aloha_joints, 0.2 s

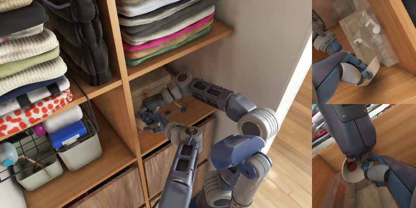R joints -58 -17 -55 111 57 66 -102, 543 -16 94, 23 48 -85, 10 85 51, 0, tips 28 65 79, 24 92 102, 4 34 53, -8 32 49. L joints -41 -25 15 129 -76 60 30, 491 7 98, 62 68 -39, -77 63 -13, 0, tips 14 -33 104, 18 -45 106, 3 -42 103, -9 -41 102. Torso joints 334. Camera -35 292 804, 60 -39 -70, -58 -81 -5
[-0.707, -0.433, 0.261, 2.254, -1.334, 1.053, 0.527, 0.00, 0.014, -0.033, 0.104, 0.018, -0.045, 0.106, 0.003, -0.042, 0.103, -0.009, -0.041, 0.102, -1.004, -0.296, -0.967, 1.934, 0.990, 1.157, -1.776, 0.00, 0.028, 0.065, 0.079, 0.024, 0.092, 0.102, 0.004, 0.034, 0.053, -0.008, 0.032, 0.049, 0.334]

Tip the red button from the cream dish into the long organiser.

[-0.692, -0.388, 0.266, 2.251, -1.368, 1.079, 0.417, 0.00, 0.011, -0.062, 0.088, 0.015, -0.022, 0.094, 0.004, -0.037, 0.101, -0.009, -0.034, 0.098, -1.069, -0.258, -1.085, 1.972, 1.133, 1.194, -1.863, 0.00, 0.028, 0.066, 0.080, 0.025, 0.091, 0.103, 0.004, 0.034, 0.053, -0.008, 0.032, 0.049, 0.334]
